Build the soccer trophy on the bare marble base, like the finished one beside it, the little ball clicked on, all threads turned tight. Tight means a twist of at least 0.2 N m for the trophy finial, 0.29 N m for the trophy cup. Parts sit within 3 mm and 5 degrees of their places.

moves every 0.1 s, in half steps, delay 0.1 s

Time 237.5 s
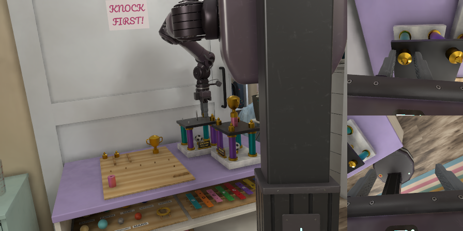C512 R623532525500600500599500487110e681448482 L532574590500600500519500402034e501471529

L499498498500412500500
L497500497500394500500
L499498496500392500500
L499498496500392500500e508520498
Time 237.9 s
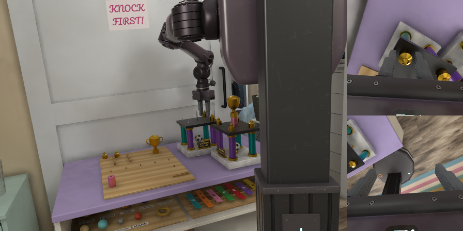C512 R623532526500600500599500487110e681448482 L532574590500600500581500441034e499477528

L499498496500392500500
L499500496500392500500
L499500496500392500500e510510499
L499498496500392500500
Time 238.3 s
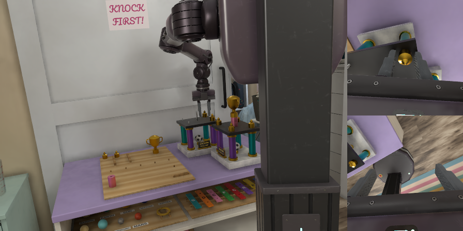C512 R623532526500600500599500487110e681448482 L532574590500600500598500520034e499480528

L501496498502392499500e509500504
L499498496500392500500
L499496496500392500500e510500499
L498500494500392500500e511496503
